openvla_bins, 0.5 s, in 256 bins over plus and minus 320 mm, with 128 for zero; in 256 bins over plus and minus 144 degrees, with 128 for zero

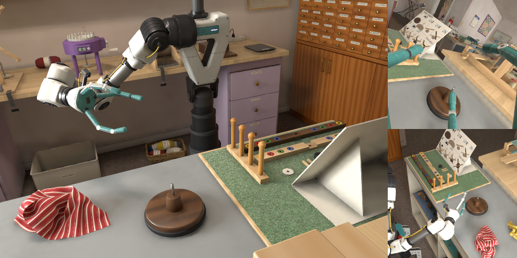R -191 -65 864, 91 17 -38, -41 45 -79, 117, tips 0 -64 200, 57 32 200, -57 32 200. Base. Camera 588, -6 -89 -46

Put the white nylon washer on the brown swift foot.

183 121 120 128 117 125 111 128 136 127 122 125 127 134 124 127 128 128 128
